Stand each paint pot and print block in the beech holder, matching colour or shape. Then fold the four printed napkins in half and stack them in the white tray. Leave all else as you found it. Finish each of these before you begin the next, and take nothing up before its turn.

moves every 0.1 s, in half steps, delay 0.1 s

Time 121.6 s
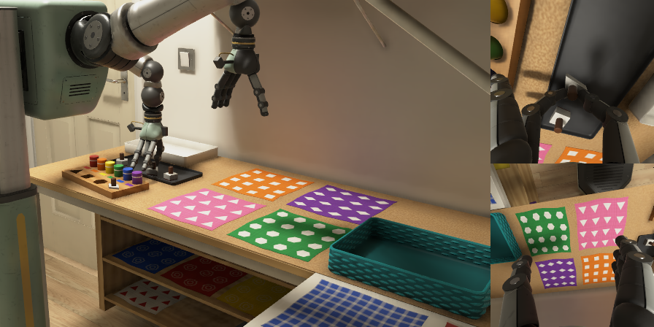C516 R499566607500600500423500564126t500425645i523574647m500574647r477574647e497487533 L425638713500600500537500593013t500517645i523402633m500486647r477400631e364525725

Lt500495498i500498498m500508496r500501500
Lt500493497i500502502m500512495r500504503
Li500505504r500506505
Lt500492497i500505504m500512496r500505503
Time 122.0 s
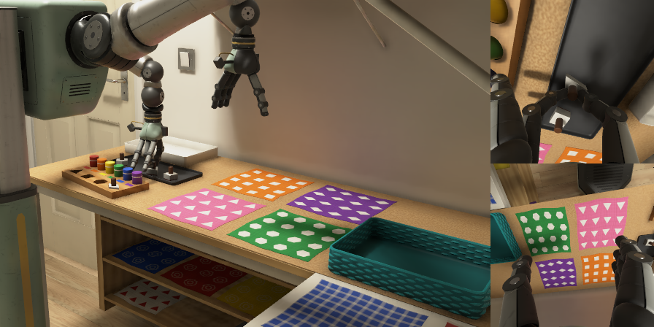C516 R499566607500600500423500564126t500425645i523574647m500574647r477574647e497487533 L425638713500600500537500593011t500516645i523404635m500487646r477405636e364525725

Li500505504r500503502
Li500504503r500503502
Li500503502r500506504
hold
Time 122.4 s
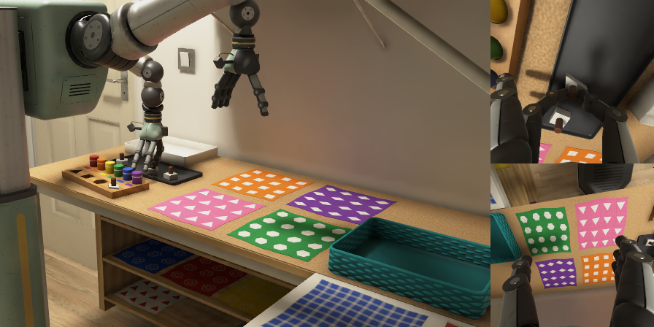C516 R499566607500600500423500564126t500425645i523574647m500574647r477574647e497487533 L425638713500600500537500593011t500516645i523409639m500487646r477410639e364525725

Lr500503502
Li500501501
hold
hold
hold
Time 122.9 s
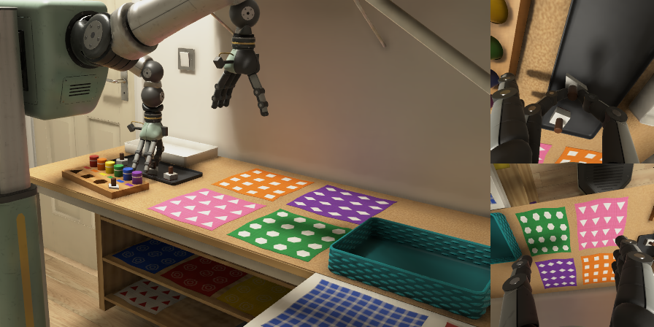C516 R499566607500600500423500564126t500425645i523574647m500574647r477574647e497487533 L425638713500600500537500593011t500516645i523411640m500487646r477414642e364525725

hold
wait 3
L496482501
L496462501
L498442500
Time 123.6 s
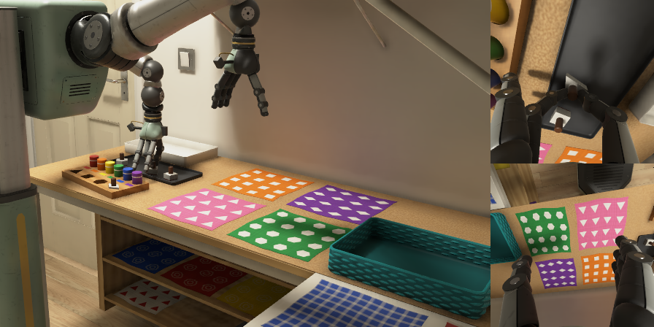C516 R500566607500600500423500564126t500425645i523574647m500574647r477574647e497487533 L425636713500600500537500593011t500516645i523413641m500487646r477414642e364525725

L493432497
L473440494500502500500
L452458491500506500500
L438478489500510500500
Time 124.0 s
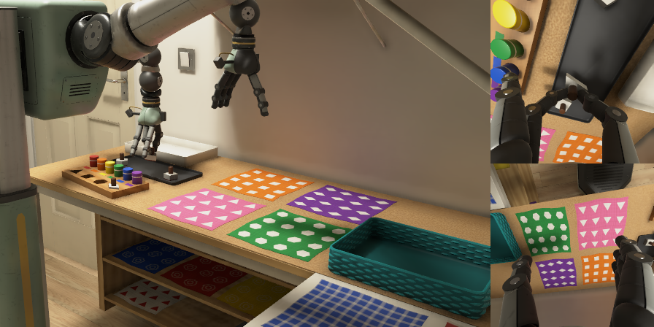C516 R500566607500600500423500564126t500425645i523574647m500574647r477574647e497487533 L423624712500600500538500593011t500516645i523413641m500487646r477414642e359517726

L427492486500512500500e447486510
L423500485498512500500
L423500485498512500500
L425500485500512502500
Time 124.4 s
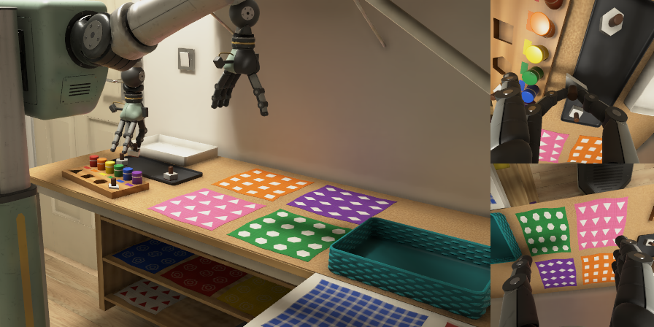C516 R499566607500600500423500564126t500425645i523574647m500574647r477574647e497487533 L408621709500600500546500589011t500516645i523413641m500487646r477414642e346514728

L425500485500512502500
L425498487500512500500
L425498487500510500500
L425500485498510502500
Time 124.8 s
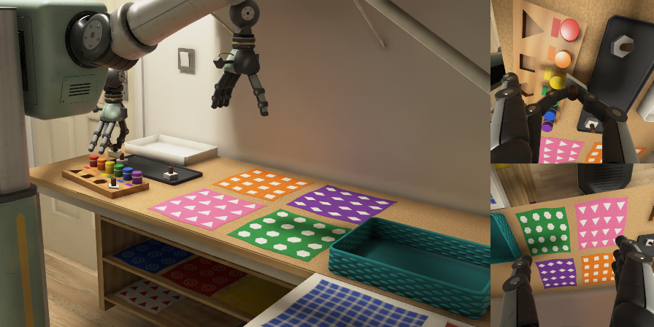C516 R499566607500600500423500564126t500425645i523574647m500574647r477574647e497487534 L392621706500600500553500584011t500516645i523413641m500487646r477414642e332515729

L427500484498512502500e438502493
L425498485500512500500e434502487
L427498484500512500500e425504487
L427504484500512500500
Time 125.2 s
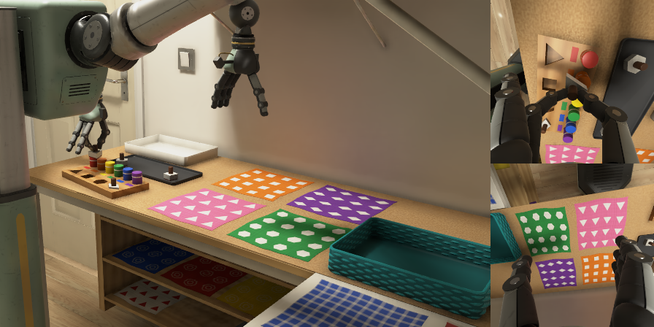C516 R499566607500600500423500564126t500425645i523574647m500574647r477574647e497487534 L376621703499600500561501580011t500516644i523413641m500487646r477414642e316515727

L433514485500510500500
L454532488500506502500e458536488
L479546493e488542498
L493542497
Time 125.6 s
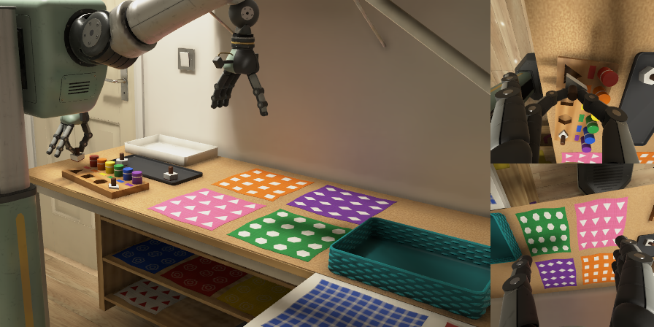C516 R499566607500600500423500564126t500425645i523574647m500574647r477574647e497487534 L363625700499600500566501575011t500516645i523413641m500487646r477414642e302520723

L498530498500500500500
L497516496
hold
hold
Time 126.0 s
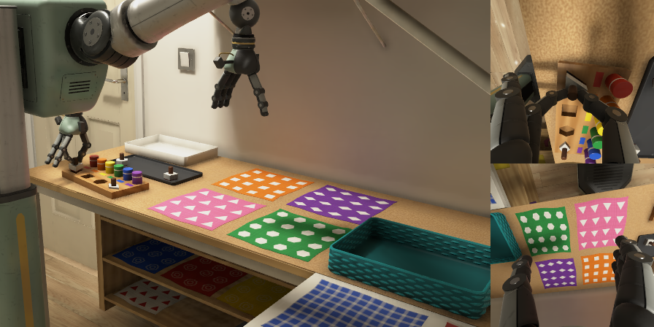C516 R499566607500600500423500564126t500425645i523574647m500574647r477574647e497486534 L362632699498600499566502575011t500516644i523413641m500487646r477414642e303525724

hold
hold
hold
hold
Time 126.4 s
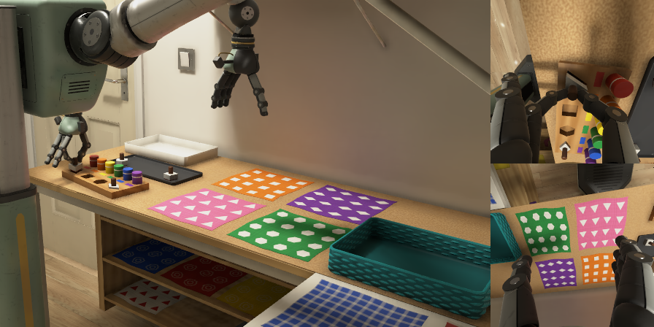C516 R499566607500600500423500564126t500425645i523574647m500574647r477574647e497486534 L361632699498600499566501575011t500516645i523413641m500487646r477414642e303525724

L502498498
hold
hold
hold
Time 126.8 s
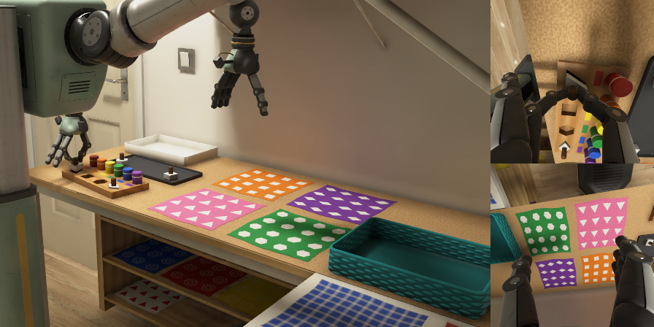C516 R499566607500600500423500564126t500425645i523574647m500574647r477574647e497486534 L362632699498600500566501575011t500516644i523413641m500487646r477414642e303525724

L500500500
L500502500
L500504498500502500500
L498504498
L498504498502500500500
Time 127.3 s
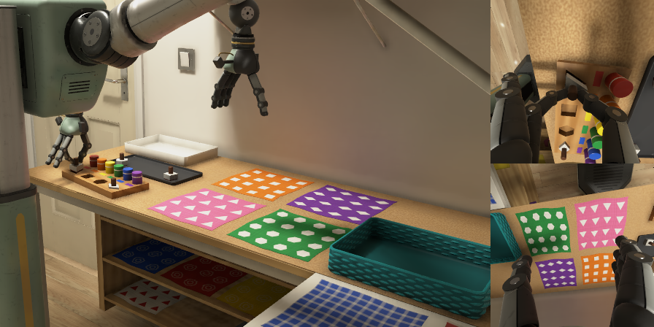C516 R499566607500600500423500564126t500425645i523574647m500574647r477574647e497486534 L362632699498600499567502574011t500516644i523413641m500487646r477414642e304525724

hold
hold
hold
L500500500
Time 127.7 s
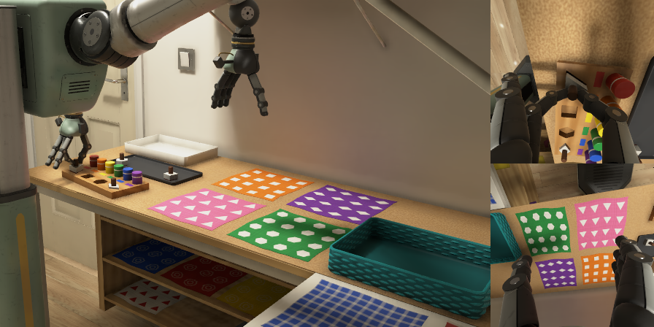C516 R499566607500600500423500564126t500425645i523574647m500574647r477574647e497486534 L362633699498600500567501574011t500516645i523413641m500487646r477414642e304526724

hold
hold
hold
L498500500
L496500501
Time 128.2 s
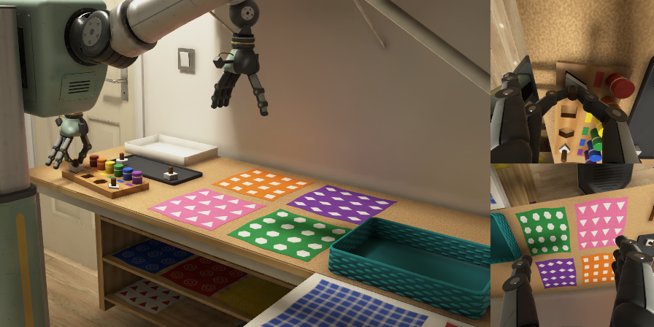C516 R499566607500600500423500564126t500425645i523574647m500574647r477574647e497486534 L362633699498600500567501574011t500516644i523413641m500487646r477414642e304526724

hold
hold
L498498498
hold
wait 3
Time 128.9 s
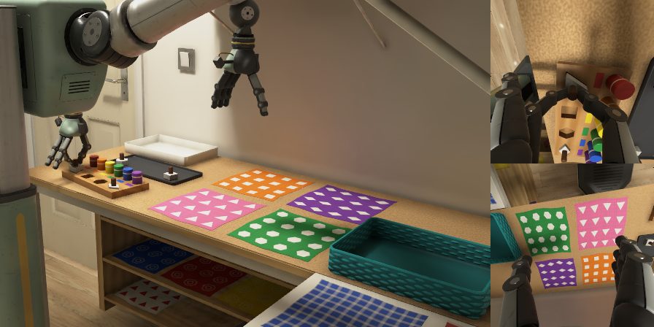C516 R499566607500600500423500564126t500425645i523574647m500574647r477574647e497486534 L362633699498600500567501575011t500516644i523413641m500487646r477414642e304526724

L498500498
L498502498
hold
L500502498
L500504498
